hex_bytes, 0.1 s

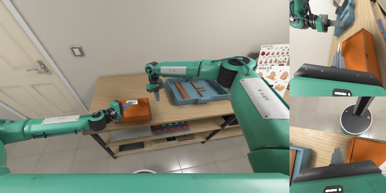R 88 487 445, 21 91 -37, -88 1 -47, 0. L -93 469 387, 62 27 73, 3 93 -37, 0. Base. Head 0 46. Camera 1495, 0 72 70, 100 0 0

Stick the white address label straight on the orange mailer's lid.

7EE84F7F77318119AFFFF800800800800800800FF5800800800800800
